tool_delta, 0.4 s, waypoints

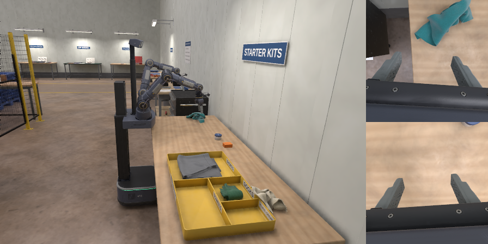R 180 540 2075, 14 99 2, 16 0 -99, 80. L 16 431 2632, 37 93 1, 3 0 -100, 84. Base. Camera 1594, 1 30 95, 100 -2 0

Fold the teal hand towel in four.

R500500500 L525521635517492449500 B500500500
